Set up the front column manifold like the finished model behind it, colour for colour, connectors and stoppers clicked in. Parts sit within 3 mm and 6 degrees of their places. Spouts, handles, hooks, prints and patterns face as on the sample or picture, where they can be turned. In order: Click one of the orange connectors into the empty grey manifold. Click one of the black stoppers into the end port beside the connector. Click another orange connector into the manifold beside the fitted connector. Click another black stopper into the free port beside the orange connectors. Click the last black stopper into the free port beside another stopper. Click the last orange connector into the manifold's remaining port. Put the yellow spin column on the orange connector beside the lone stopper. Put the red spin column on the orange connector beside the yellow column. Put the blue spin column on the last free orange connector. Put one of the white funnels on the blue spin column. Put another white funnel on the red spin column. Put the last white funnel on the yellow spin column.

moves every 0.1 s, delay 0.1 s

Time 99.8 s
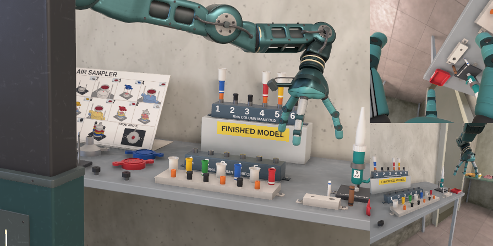C512 R578581620500600500543500590148t500416653i573542653m427542653e522515620

hold
R500501502500498500500t500506500i495497500m505497500
R500503505500494500500t500512500i490494500m510494500
R499507509500489500500t500511500i490494500m510494500
R498510513501485501500t500509500i491495500m509495500
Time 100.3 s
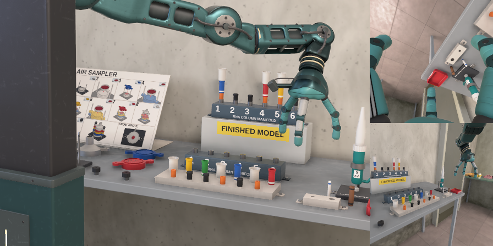C512 R578582621500600500538500593134t500425653i565537653m435537653e522516620

R498511516501483501500t500506500i491495500m509495500
R498510516501482501500t500505500i491495500m509495500
R497510515501482501500t500505500i491495500m509495500
R497510515501482500500t500507500i491495500m509495500
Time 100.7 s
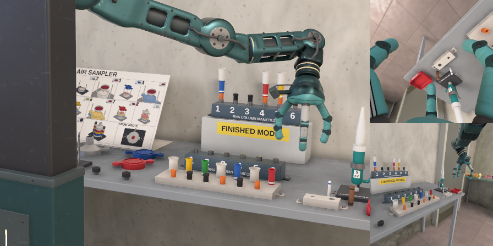C512 R577587629497600501509499600109t500434653i553531653m447531653e518525625

R497510515501482500500t500508500i490494500m510494500
R496510515501482501500t500508500i490494500m510494500
R496510514501482501500t500508500i490494500m510494500
R496509514501482500500t500508500i490494500m510494500
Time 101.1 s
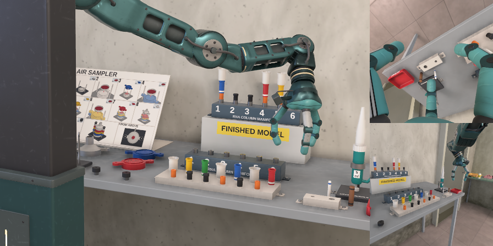C512 R575591635496600502482497598084t500444653i541524653m459524653e513533627

R495509514501483500500t500508500i489494500m511494500
R494509514501483500500t500510500i495497500m505497500
R494509514501482500500t500512500i495497500m505497500
R494509513500482500500t500512500
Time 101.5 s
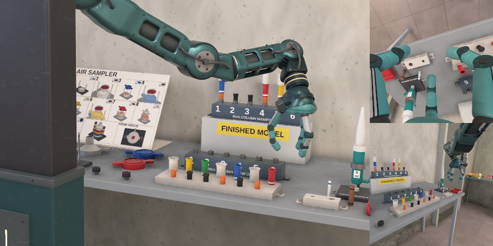C512 R574595641495600502460496592064t500455653i533519653m467519653e509538629

R493508513500482500500t500504499i493496498m507496498
R493508513501483500500t500511496i484491494m516491494
R493508513501483500500t500504499i497498499m503498499
R492508513501482500500t500501501i506503502m494503502
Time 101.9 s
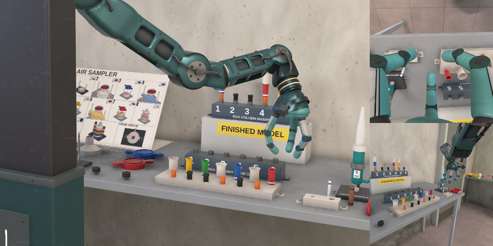C512 R570599647495600501435496576037t500468651i521512650m479512650e503546630

R492508513501482500500
R492508512501482499500
R491507512500482499500i502501500m498501500
R490508512500483499500
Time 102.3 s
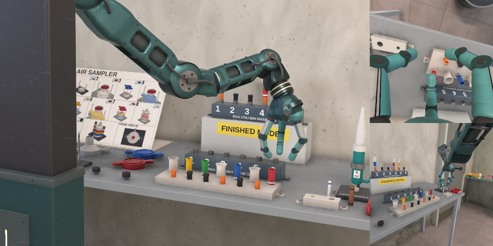C512 R567602652495600500416496555053t500465653i530517653m470517653e498552630

R491508512501483499500
R491508512501482499500
R490507512501482499500
R489507512500482499500
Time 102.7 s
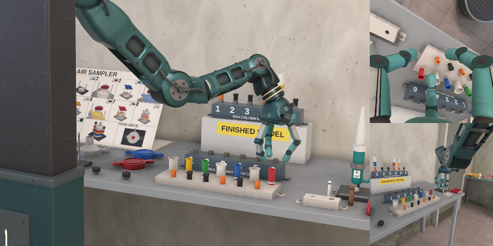C512 R563606658497600500405497531053t500465653i530517652m470517652e492557630

R489507512500483499500
R489507512501483499500
R489508511501482499500
R489508511501482499500
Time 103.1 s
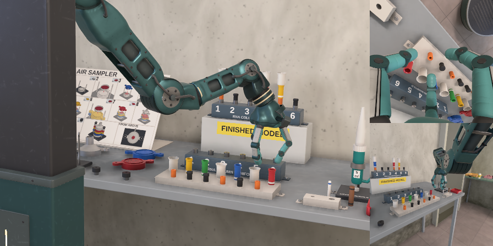C512 R559608662498600499400498508053t500465653i530517652m470517652e488561629

R489507510501485499500
R492504508501489499500
R495503505500493499500
hold
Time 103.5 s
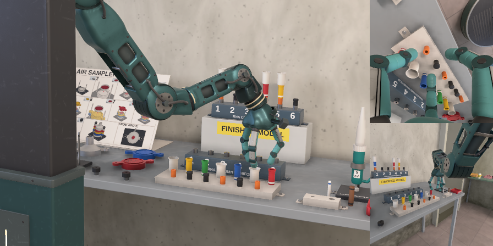C512 R555611666500600500401500487053t500465653i530517652m470517652e484564628

hold
hold
R499500499
R498500499 B502500498
R497500498500499500500 B504500496
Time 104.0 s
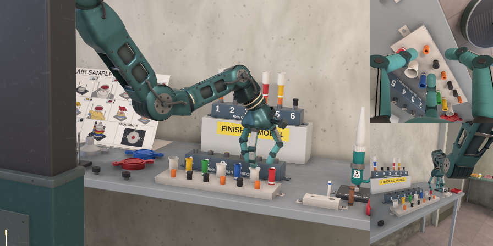C512 R555611666500600500401500486053t500465653i530517652m470517652e483565628

R496500497 B506500495
R495500497 B507500493
R494500496500499501500 B508500492
R492500496 B510500490
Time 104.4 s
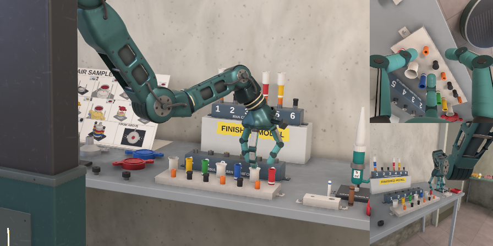C512 R555611665500600500401500487053t500465653i530517652m470517652e484566628

R491500495500499500500 B512500489
R489500496500498500500 B513500488
R488501497500498500500 B514500487
R487500497500497500500 B515500486
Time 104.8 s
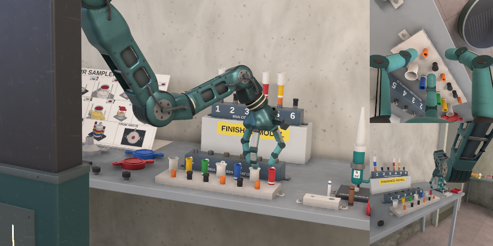C512 R556611664500600500401500488053t500465653i530517652m470517652e484568628

R485500496500497500500 B515500485
R485500497500498500500 B515500485
R484500497500497500500 B516500485
R484500497500497500500 B517500485
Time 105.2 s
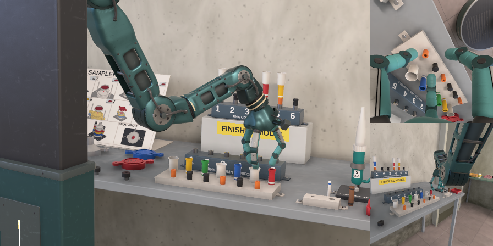C512 R556611663501600500401501488053t500465653i530517652m470517652e483572630

R484501498500497501500 B517500484
R484501499500497501500 B516500485
R485500499500497500500 B515500485
R485500498500497500500 B515500486
